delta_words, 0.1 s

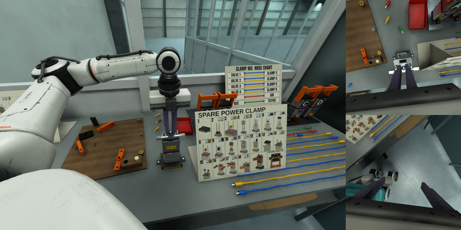R 363 214 -117, 0 100 0, 81 0 -59, 128. L -10 333 353, 1 100 0, 99 0 14, 13. Base. Head 36 36. Camera 541, 0 59 81, 100 0 0

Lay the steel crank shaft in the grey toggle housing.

L down 4 away 2 tipaway 0 close 13 B500500500 E500500
